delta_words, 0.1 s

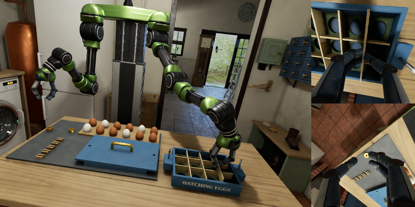R -554 321 868, -9 99 -11, 64 14 76, 25, tips 0 -22 145, 12 20 146, -12 20 146. L 314 433 600, -11 99 6, 99 11 -10, 0, tips 0 9 145, 12 -7 146, -12 -7 147. Base. Camera 501, 4 32 95, 99 -12 0

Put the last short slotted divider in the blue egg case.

R right 0 open 1t500500500i500500500m500500500 L down 1 away 1 tipnear 1 ccw 1 open 1t500487494i500513494m500513494 B500500500
